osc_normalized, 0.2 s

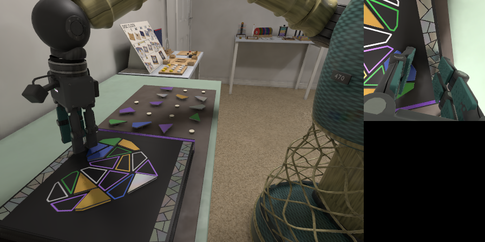R 919 83 859, 12 4 -99, 66 -75 6, 41. Camera 743 477 1110, -13 -86 -50, -99 15 0

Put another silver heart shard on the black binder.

[-0.085, -0.149, 0.035, -0.020, 0.096, 0.013, -0.09]
